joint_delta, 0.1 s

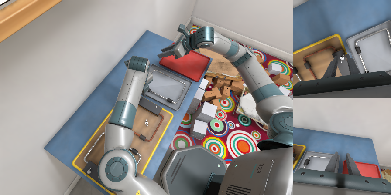R joints 57 60 -33 118 -122 89 39, 667 -390 128, 67 3 -74, 4 -100 0, 34. L joints 95 -4 -87 66 -87 94 59, 637 -126 53, 0 0 -100, -20 -98 0, 36. Torso joints 529. Camera 442 141 735, 22 -38 -90, -84 -55 3

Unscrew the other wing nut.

L502502500515500502503500
